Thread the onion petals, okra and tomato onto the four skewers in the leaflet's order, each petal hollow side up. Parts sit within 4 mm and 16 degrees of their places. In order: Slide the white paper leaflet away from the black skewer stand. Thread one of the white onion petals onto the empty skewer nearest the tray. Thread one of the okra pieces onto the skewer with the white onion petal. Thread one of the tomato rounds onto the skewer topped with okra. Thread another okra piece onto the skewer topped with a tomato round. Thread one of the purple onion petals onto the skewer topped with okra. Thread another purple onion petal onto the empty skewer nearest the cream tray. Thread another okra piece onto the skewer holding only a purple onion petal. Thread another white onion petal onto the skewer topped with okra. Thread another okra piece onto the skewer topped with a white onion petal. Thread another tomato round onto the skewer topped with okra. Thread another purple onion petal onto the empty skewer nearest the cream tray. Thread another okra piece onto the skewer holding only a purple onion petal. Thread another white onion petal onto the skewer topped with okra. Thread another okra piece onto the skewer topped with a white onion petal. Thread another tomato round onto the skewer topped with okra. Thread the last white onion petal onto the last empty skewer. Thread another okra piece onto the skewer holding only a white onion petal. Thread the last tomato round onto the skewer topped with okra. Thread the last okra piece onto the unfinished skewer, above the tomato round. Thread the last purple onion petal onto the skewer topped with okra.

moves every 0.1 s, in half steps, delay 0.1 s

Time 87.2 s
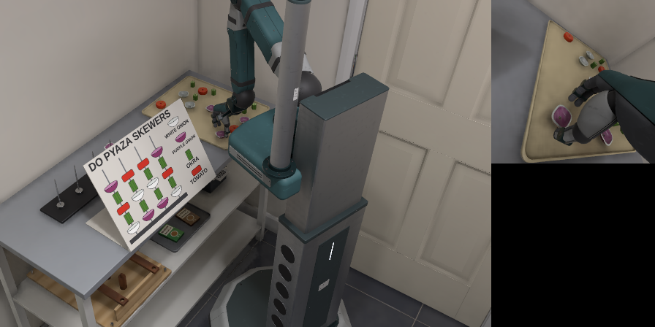C541 R490824668500600500448500586053t515512625i522580626m505581626e506683649

R499520501t500504500i500495500m500494500
R500514500t500504500i500495500m500494500
R500506500t500504500i500494500m500494500
R500502500t500504500i500494500m500494500
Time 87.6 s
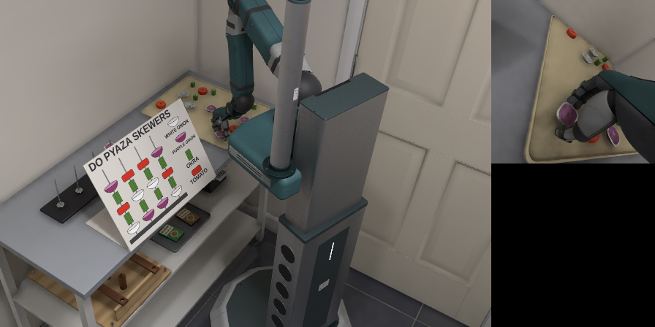C541 R490828669500600500448500586043t515517625i521575626m504574626e505688651

Rt500505500i500494500m500494500
Rt500500499i500497500m500494500
Rt500502499m500498499
Rt500507499i499496499
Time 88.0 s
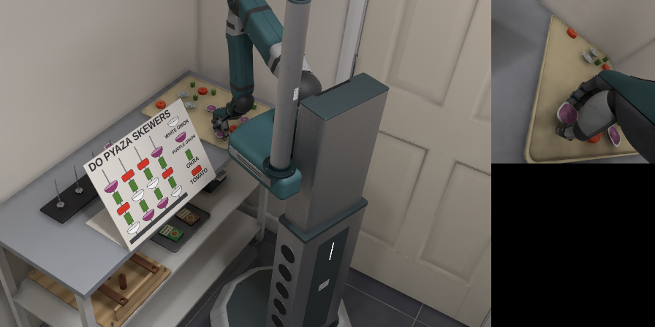C541 R490829669500600500448500586035t515519625i522569626m504568626e505688651

Rt501512498i499494498m500499498
R500498500m500497499
R500484500
R499464499i500494499
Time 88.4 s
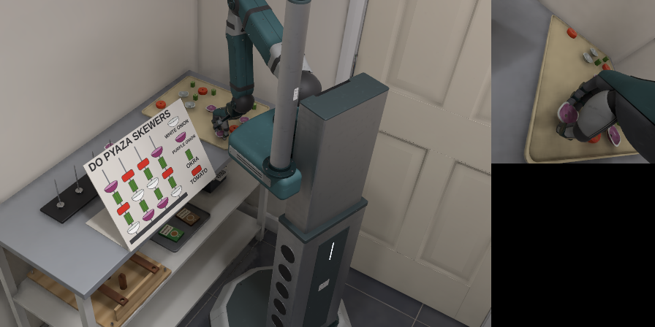C541 R490829669500600500448500586033t515521624i521569625m504568625e505688651

R491438497500498500500t500509499
R481416496500494500500i500493499
R462404494500490500500
R446404491500486500500
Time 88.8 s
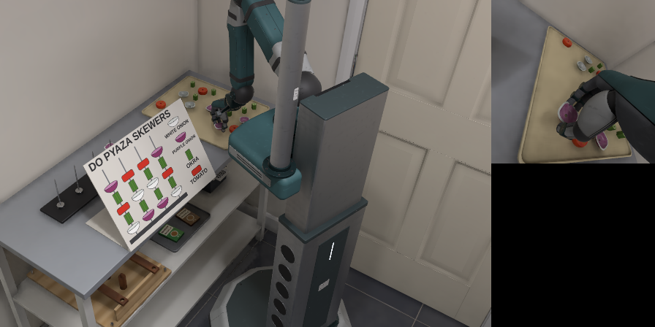C541 R488817668500600500447500585032t515521624i521569625m504568625e507676645

R432408488500484500500
R424412484500482500500
R419416485500482500500
R414418483499482499500
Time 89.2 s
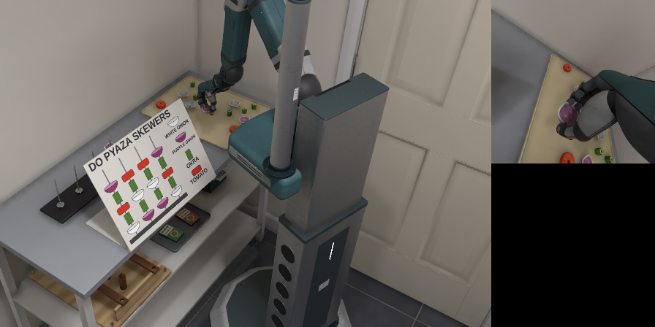C541 R475797666500600501438499578032t515521624i521568626m504567625e509659629

R413420485499482499500
R414422483500482500500
R416424482499484501500
R417428480499486501500
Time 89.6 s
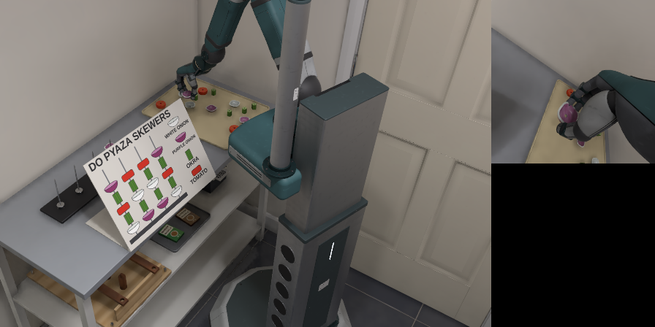C541 R458780664500600500428500569032t515521624i521568626m504567625e512651616

R421434479499486501500
R423442474500486500500
R424452470500484500500
R425460466500484500500
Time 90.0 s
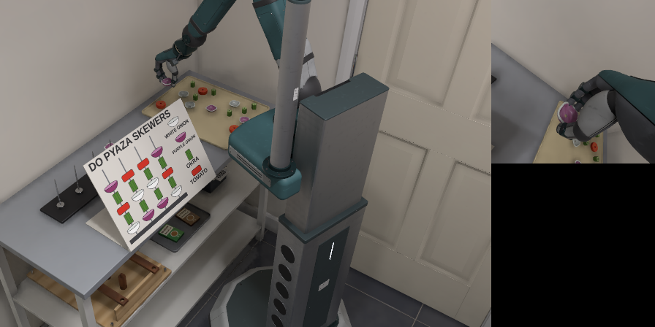C541 R442766660500600500421500561032t515521624i521568626m504567625e512647609

R425468460499484501500
R423476453500484503500
R429488450500484503500
R435498450500486500500
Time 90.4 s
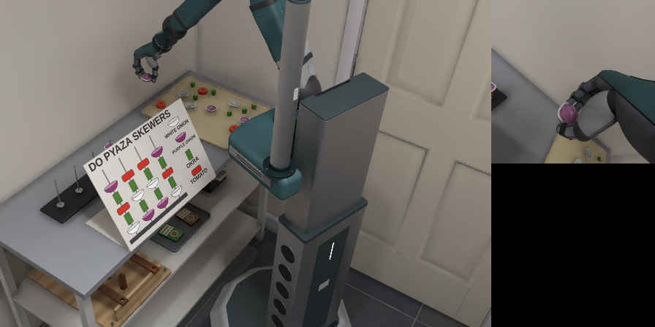C541 R426759652500600500414500552032t515521624i521568626m504567625e509648606

R439508446500486500500
R440516441499486501500
R441524437499486501500
R444530434500484500500
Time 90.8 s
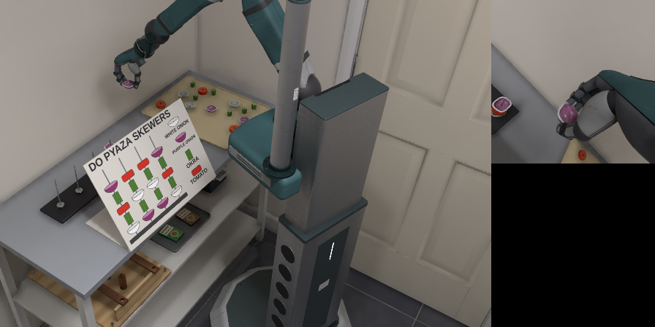C541 R413760641500600500409500542032t515521624i521568626m504567625e502651604

R447540431500484500500
R449548428501484501500
R449556423500484503500
R450562418499484501500
